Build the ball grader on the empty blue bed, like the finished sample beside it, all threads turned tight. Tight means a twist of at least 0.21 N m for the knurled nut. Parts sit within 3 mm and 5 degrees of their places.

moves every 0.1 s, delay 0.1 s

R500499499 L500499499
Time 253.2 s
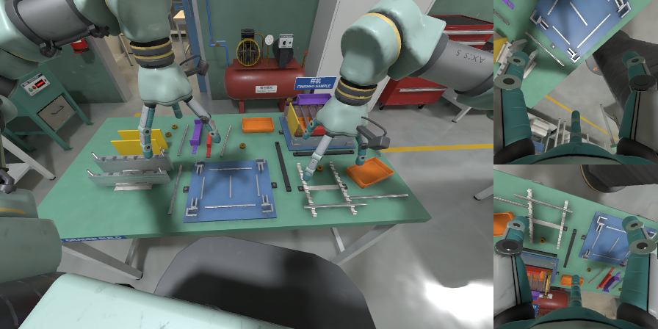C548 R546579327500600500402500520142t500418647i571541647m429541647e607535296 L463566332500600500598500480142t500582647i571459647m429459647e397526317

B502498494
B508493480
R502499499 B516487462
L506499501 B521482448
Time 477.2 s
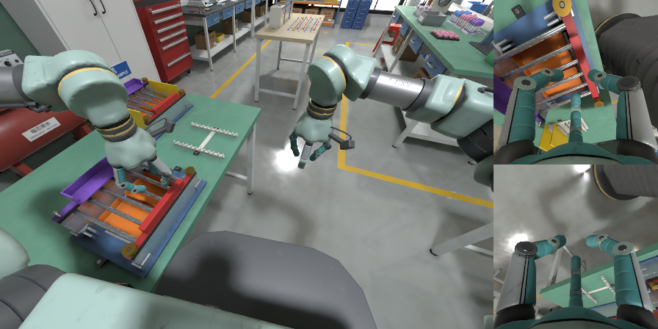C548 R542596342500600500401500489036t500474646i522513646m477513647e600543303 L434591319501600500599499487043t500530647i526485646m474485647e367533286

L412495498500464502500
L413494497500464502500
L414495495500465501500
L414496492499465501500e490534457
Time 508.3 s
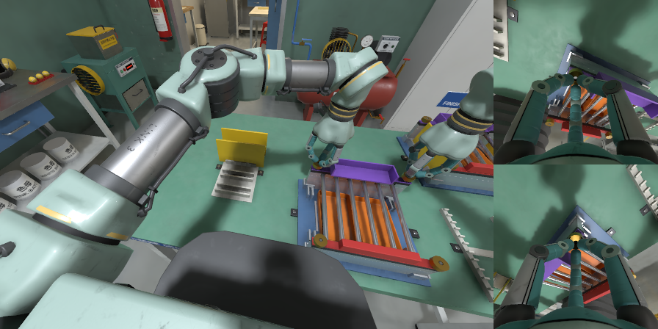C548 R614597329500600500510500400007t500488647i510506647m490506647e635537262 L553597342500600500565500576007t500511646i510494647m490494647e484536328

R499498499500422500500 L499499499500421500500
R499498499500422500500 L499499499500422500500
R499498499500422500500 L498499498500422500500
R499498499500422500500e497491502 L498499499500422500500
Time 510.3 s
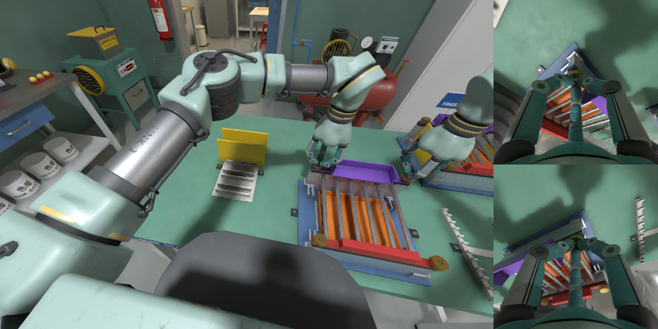C548 R615599330500600501518501402007t500489646i511505646m490505646e635538263 L554599342500600501559499581006t500511646i510494646m490495646e485536328

R498506498499579501500 L499506499500580500500
R499506498499580501500t500499501i497502501m499500501 L499507498499580500500m500497501
R499506498499580500500m498500501 L499507498499579500500
R499506498499580501500m498501501 L500507498499579501500t500503501
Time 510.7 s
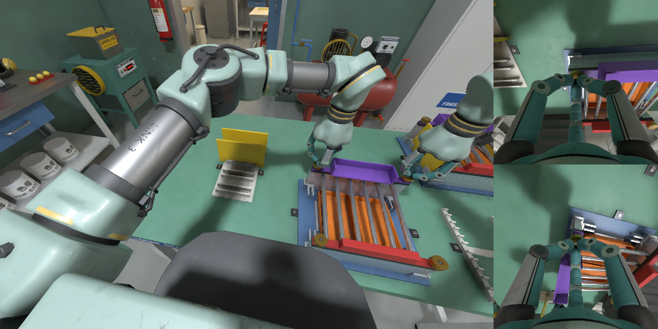C548 R615599330500600501435501424005t500488647i510505646m491504646e636541263 L554599343500600501600500505006t500511646i510494647m490495646e485534328

R498506498499579501500m498501501 L500507498500580501500
R498506498499579501500 L500507498499580501500
R498506498499580501500i500503500m498502501e500510502 L499506498499580500500
R498506498499580501500 L499506498499580500500i500501501m500497501
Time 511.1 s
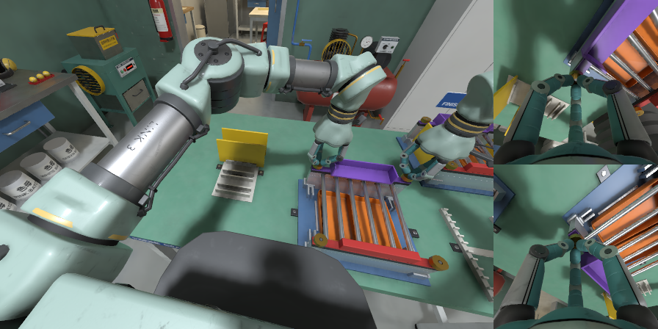C548 R615599330501600501400500503005t500488647i508505647m490505647e636544263 L554599343500600501567501426007t500511646i510493647m490495646e485532327

R498506498499580501500 L499506498499580500500
R498506498499579501500i502500500 L499507498499580501500i500502501
R497506498500578501500i502499500 L498507498500579501500m500496501
R497506498500562501500m499502501 L498507498500562501500
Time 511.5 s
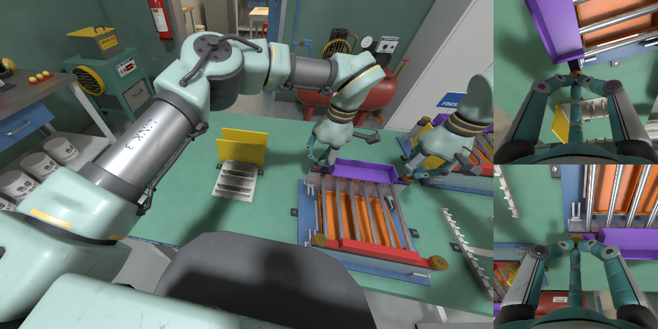C548 R615599330501600500440500580007t500488647i509507646m490505647e636546263 L554599343500600501484501401007t500512646i509494647m490495647e485530326

R497506498500538501500t500501500 L498507498499538501500t500502502
Rm500503500 L498507498499517501500m499497501
R498506499
Rt500499500 Lt500503501i502503500m498499501
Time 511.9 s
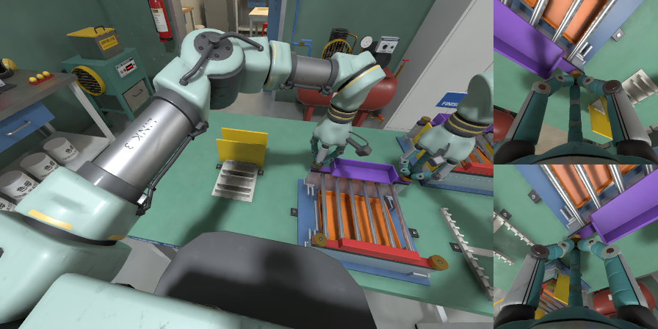C548 R615599330501600501479499598007t500489646i510506646m489505647e636548264 L554599342500600501444501417007t500511647i509493647m491493647e485530326

L498507499
R498502500499493500500m501502501 L498504499500493501500
R498492500499471500500i500499501 L498493499500471500500m498500501
R498486499499447500500i500499500m501501500 L497486499500448500500i502502500e500498500
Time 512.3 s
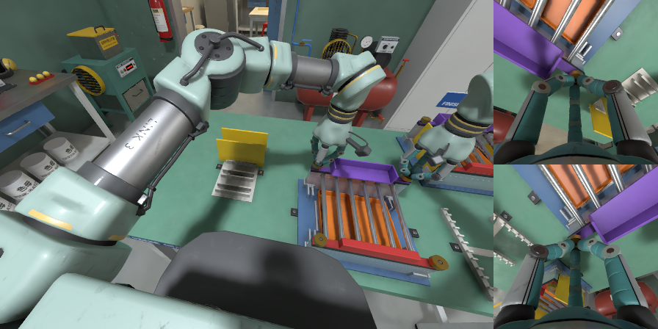C548 R615599330500600500475500597007t500489646i510506646m489505646e635547264 L554599342500600501447501415006t500511647i509495647m491492647e485529326

R498490499500431500500 L497490499500431499500m497501501
R498497498500425500500m501499500 L497497498500425499500t500499500i500499500m500501500
R498502497500423500500 L498503497500423500500t500498499i499498500m501501499
R499501499500422500500i500501500 L499502498500422500500m501501499
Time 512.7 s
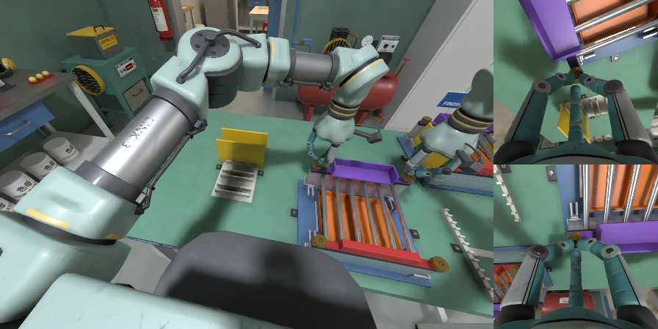C548 R614597329500600500416500554007t500488646i510505646m490506647e635543262 L553597342500600500519500402009t500513648i511496647m489493647e484530326

R499500499500422500500 L500500499500422500500
R499499500500422500500 L499499499500422499500
R498499499500422500500 L498499499500422499500
R498498499500422500500 L498499499500422500500
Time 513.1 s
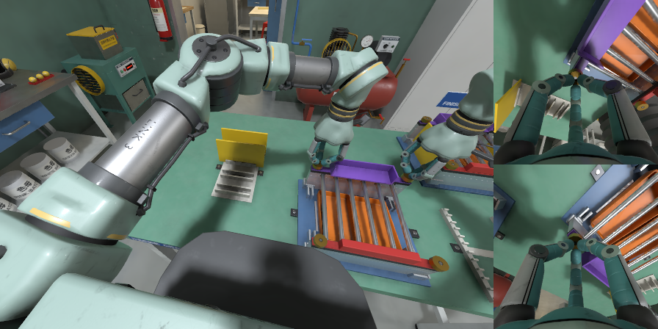C548 R614598330500600500405500468007t500488646i509506646m490506647e635541262 L553597342500600500588500453007t500512647i510495647m490494647e484532326

R499498499500422500500 L498499499500422500500e502510501
R499498499500422500500 L499499499500422500500
R499499499500422500500 L499499499501421500500
R499498499500422500500 L499499499501421500500
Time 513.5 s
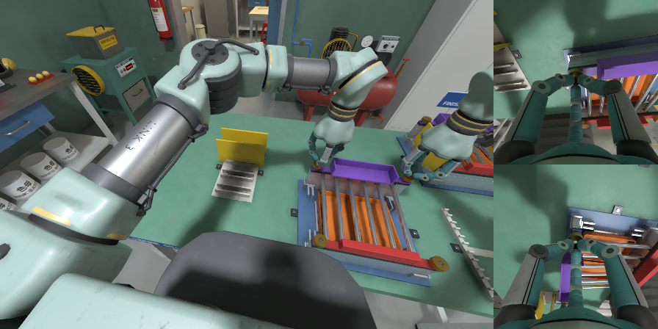C548 R614597329500600500455500410007t500488646i510506646m490506647e635539262 L553597342500600500596500529007t500512647i510494647m490494647e484533327

R499498499500422500500e497489502 L498499498500422500500
R499498499500422500500 L498499498500422499500
R499499499500422500500 L498498499500422499500
R498499499500422500500 L498499499500422500500
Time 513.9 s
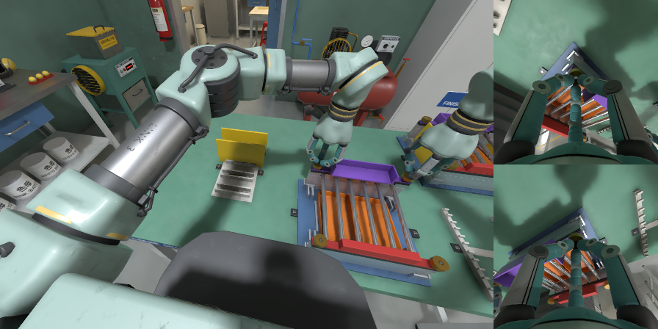C548 R614597329500600499552500414007t500488646i510506646m490506647e634534262 L553597342500600500526500596007t500512647i510495647m490494647e483536328

R499498499500422500500 L499499499500422500500e505514501
R499498499500422500500 L499499499500422500500
R499498499500422500500 L499499499500422500500
R498499499500422500500 L498500499500422500500
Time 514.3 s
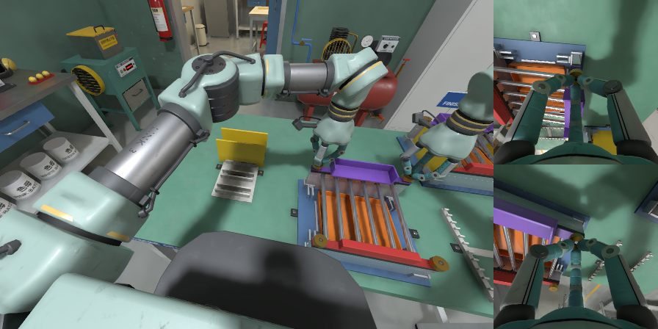C548 R614597330500600500599500487007t500488646i510506646m490506647e633532262 L553597342500600500441500581007t500512647i510494647m490494647e484540328

R498502499500422500500 L498501499500422500500
R499504499500436500500 L498504499500436500500
R499507499500481500500 L499507499500481500500
R499508499500528500500 L499509499500528500500
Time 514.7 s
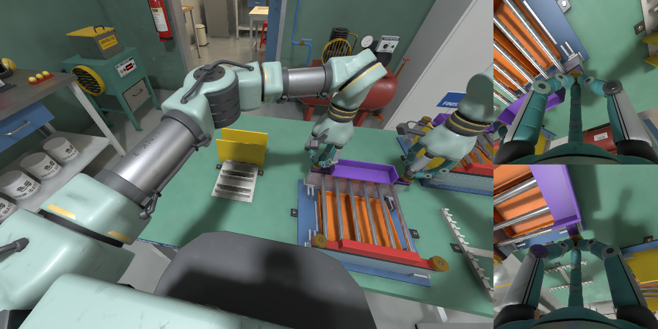C548 R614599329500600500578500563007t500488646i510506646m490506647e633531262 L553598342500600500401500513007t500512647i510494647m490494647e484543329

R499507499500561500500 L499506499500561500500
R499506499500574501500 L499506499500574500500
R499506500500578501500m498498500 L500506500500578500500
R499506499500579501500 L500506499500579500500
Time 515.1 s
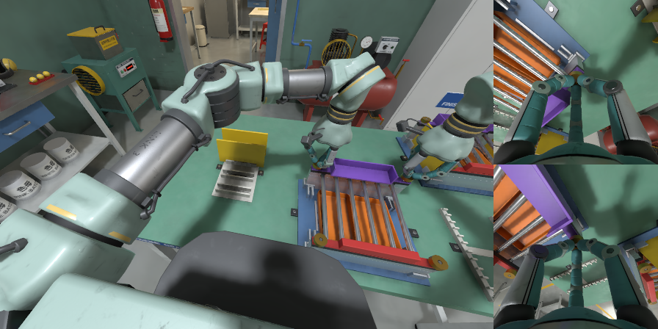C548 R615599330500600500598499517006t500489646i510506646m491507646e634533263 L553599342500600501419499559007t500512646i509494646m489495646e484541329

R499506499500580500500i500500501 L500506499499580500500i502500501
R499506499499580500500t500499501e500508503 L500506499499580501500m501499501
R499506498499580501500i501499501m497498501e500507503 L500506499499580501500t500499501
R499506498499579501500 L500506498500580500500
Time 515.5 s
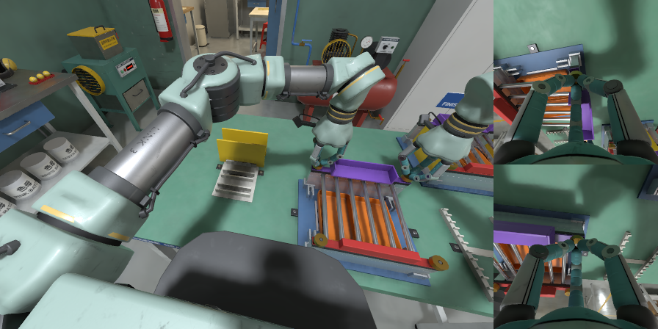C548 R615599330500600501575500434006t500489646i510506646m491506646e635536263 L554599343500600501495499600007t500512646i509495646m490495646e485538329

R499506498499579501500t500498501 L499506498500580500500
R499506498499579500500i500500501m498500501 L499507498499580501500
R499506498499580500500t500498501 L499507498499579501500e503502499
R499506498499580500500 L498507498499579501500
